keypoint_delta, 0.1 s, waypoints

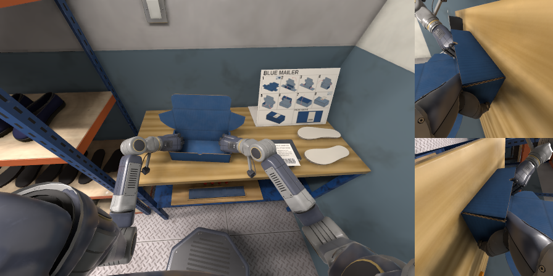R 105 563 430, 12 69 72, -99 8 9, 8, tips 14 34 124, 21 58 124, 4 58 125, -13 57 122, -28 57 110. L -162 563 437, -7 68 73, -100 -9 -1, 8, tips 13 -34 124, 21 -58 124, 4 -57 125, -13 -56 122, -28 -57 109. Base. Camera 590, 0 77 64, 100 0 0

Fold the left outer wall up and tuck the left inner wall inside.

R504489499502498502490499502t500497500i500505500m500505500r500505500l500505500 L499488502494497501508498502t501503500i500495500m500496500r500496500l500495500 B500500500
